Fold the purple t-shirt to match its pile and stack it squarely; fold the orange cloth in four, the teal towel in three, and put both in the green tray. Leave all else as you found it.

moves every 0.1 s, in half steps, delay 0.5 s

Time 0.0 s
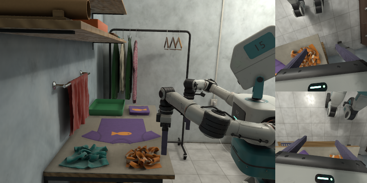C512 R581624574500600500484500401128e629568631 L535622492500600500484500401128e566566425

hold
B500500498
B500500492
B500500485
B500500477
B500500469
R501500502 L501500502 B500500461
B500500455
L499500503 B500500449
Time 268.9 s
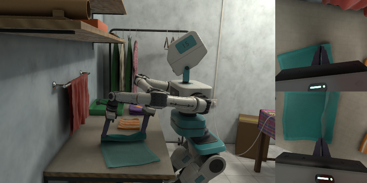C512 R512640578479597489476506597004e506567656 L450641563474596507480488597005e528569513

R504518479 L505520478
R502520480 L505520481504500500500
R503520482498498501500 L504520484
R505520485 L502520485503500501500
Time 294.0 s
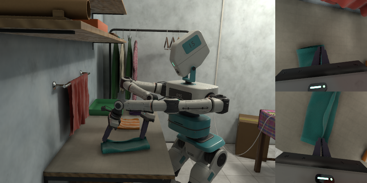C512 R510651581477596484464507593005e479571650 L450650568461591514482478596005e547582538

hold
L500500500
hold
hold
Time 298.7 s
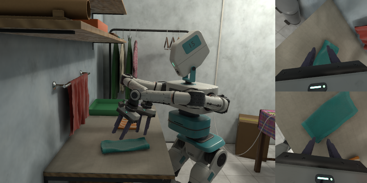C512 R509645587481597488414490550050e480566656 L476626533461592508425463555050e574562499

R508502490507478503500e502490480 L555496483508478493500
R508502490505478501500 L558498484508478493500
R508502490505478501500 L559498486508478493500
R510504489507476503500 L560498487506478494500
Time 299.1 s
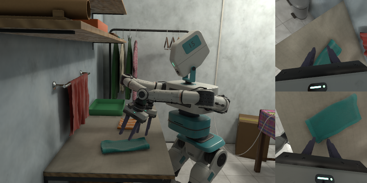C512 R510645585482598489407487534050e480565652 L488625528464593506415464539050e582560494

R512504488507476503500 L562498486506478494500
R511504487505478501500 L563498488508478493500
R511504487505478501500 L564498490508478493500
R511504487505478501500 L563498492506478494500e549492489
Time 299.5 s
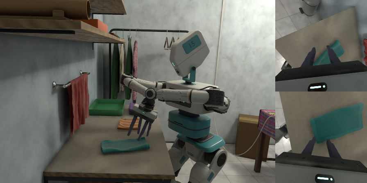C512 R512645583482598491403484517050e480564648 L500625524467594506409466522050e592558489

R511504487505478501500 L561498493506480494500e549492492
R509504488505480501500 L558500495506482494500
R510504489505484501500 L552502497506484494500
R508502490504486502500 L543500498504486495500
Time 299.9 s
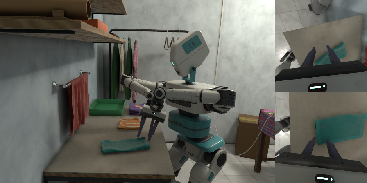C512 R514646580482598492402482499050e481564643 L513624522469595505405469505050e603558485

R507502491503488501500 L536500497504488495500
R506502494503492501500 L528500500502492496500
R504502495503494501500 L521500499503494498500
L512500500
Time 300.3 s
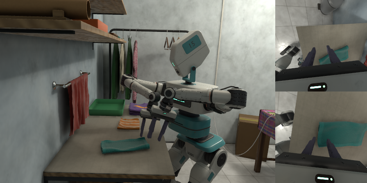C512 R516647578482598494403481484050e482564639 L525624520472596505404472491050e611557483

hold
hold
hold
R499506498498500501504
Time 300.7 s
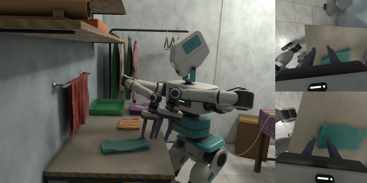C512 R518647576481598495405481475050e483564635 L534624520474596505405475481050e619558482

R496512498
R496516498
R495518496
R495520496
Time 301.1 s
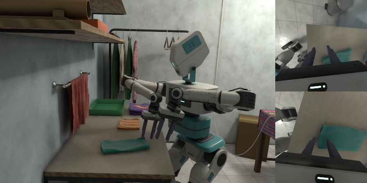C512 R518648576481598495405481474050e483564635 L535624520474596506405476480050e619558482

R495518496499500503500
R496516498
R497514499
R497508499
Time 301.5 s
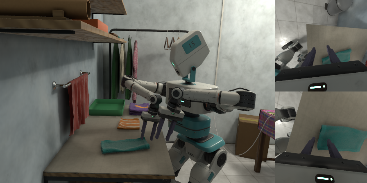C512 R517651575481598495406480474054e483566634 L534624520474596506405476480050e619558482

R499502498
hold
hold
hold
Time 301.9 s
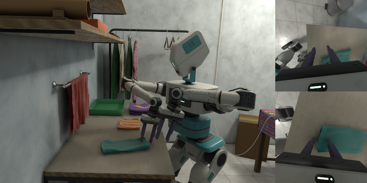C512 R516654575480598494406479474054e482568633 L534624520474596506405476480050e619558482

R500502500
R500506500
R498516501
R497524499
R499518498
R500506500
